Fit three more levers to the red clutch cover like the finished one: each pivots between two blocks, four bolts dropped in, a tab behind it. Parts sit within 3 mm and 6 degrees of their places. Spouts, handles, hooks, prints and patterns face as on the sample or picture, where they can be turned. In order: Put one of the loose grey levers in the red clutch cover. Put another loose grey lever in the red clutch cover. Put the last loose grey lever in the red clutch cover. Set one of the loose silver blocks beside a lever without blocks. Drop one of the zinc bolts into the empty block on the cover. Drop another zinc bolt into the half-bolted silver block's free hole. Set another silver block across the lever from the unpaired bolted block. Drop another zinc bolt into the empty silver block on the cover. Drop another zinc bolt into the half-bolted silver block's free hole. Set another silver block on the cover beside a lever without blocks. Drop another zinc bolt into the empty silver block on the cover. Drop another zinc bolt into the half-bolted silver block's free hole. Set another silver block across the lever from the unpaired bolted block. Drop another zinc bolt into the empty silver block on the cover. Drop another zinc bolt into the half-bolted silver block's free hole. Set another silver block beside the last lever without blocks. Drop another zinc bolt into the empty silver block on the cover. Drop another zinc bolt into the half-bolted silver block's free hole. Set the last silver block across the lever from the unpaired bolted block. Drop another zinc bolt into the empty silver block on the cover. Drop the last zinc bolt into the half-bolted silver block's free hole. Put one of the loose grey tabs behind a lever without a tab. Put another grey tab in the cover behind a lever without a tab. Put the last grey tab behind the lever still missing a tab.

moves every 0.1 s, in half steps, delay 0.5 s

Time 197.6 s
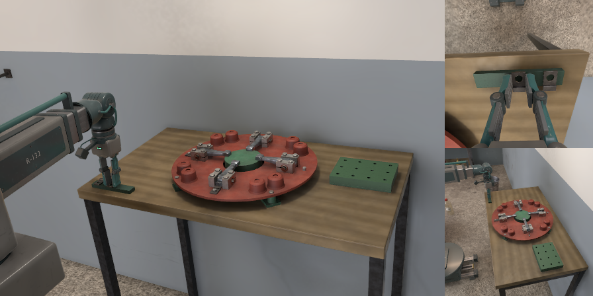C523 R406653559498600495411500545020e399595538

R560410493500482500500
R602418492500470500500
R636440489500458500500
R659468486500448500500
R670484486500444500500
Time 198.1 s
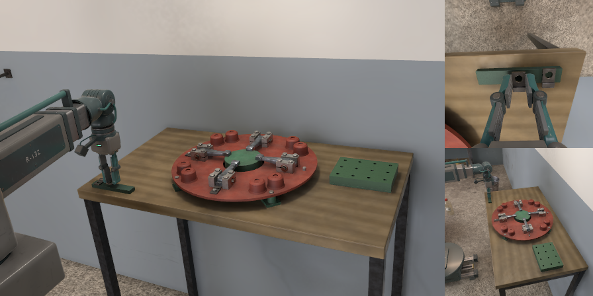C523 R406649559498600495410500544020e400594538

R673494485498442499500
R674498484499440497500
R676500485499440497500
R676502485499440497500
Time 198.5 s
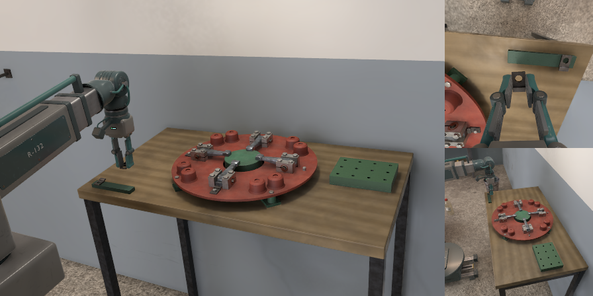C523 R421638558498600495404500530020e410584538

R676502485499440497500
R675502486500440500500
R676500485500442500500
R676500485500442500500
